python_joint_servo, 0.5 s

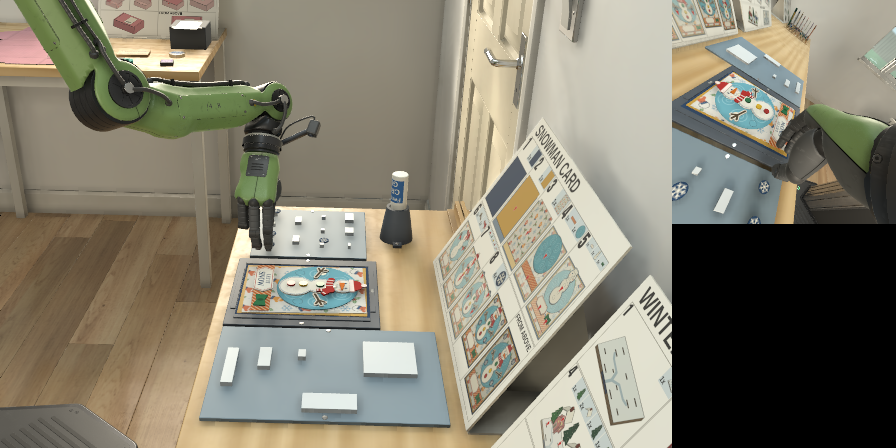R joints 7 24 73 -110 138, 329 -420 43, 0 0 -100, -85 -53 0, 25, tips 15 27 125, 24 67 126, 7 66 125, -10 40 66. Torso joints 854. Base. Camera -498 -1223 645, 70 55 -45, 63 -78 2
arm.servo_j([0.120, 0.416, 1.279, -1.924, 2.416])
arm.gripper.move(0.025)
arm.move_thumb(0.015, 0.027, 0.125)
arm.move_index(0.024, 0.067, 0.126)
arm.move_middle(0.007, 0.066, 0.125)
arm.move_ring(-0.010, 0.040, 0.066)
torso.move(0.854)
base.move(0.000, 0.000, 0.000)

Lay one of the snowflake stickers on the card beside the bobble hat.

arm.servo_j([0.118, 0.417, 1.279, -1.922, 2.416])
arm.move_middle(0.007, 0.067, 0.125)
arm.move_ring(-0.010, 0.040, 0.065)
base.move(0.000, 0.000, 0.108)
